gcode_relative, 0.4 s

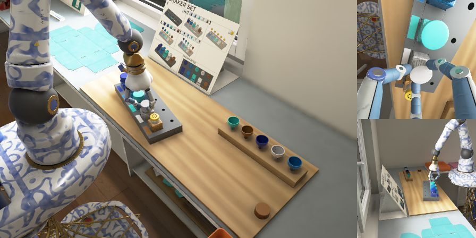R 389 28 107, 6 -1 -100, 89 -45 6, 32, tips 0 -18 145, 26 12 146, -23 11 146. Base. Camera -40 -661 798, 47 55 -69, 75 -66 -2

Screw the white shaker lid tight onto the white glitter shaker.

G91 G1 X3.6 Y5.0 Z-0.6 A0.2 B-0.1 C-46.5 S17.2
M100 (thumb) 0.0 2.6 -1.4
M100 (index) -4.0 -2.1 -4.1
M100 (middle) 5.2 -3.2 -5.3
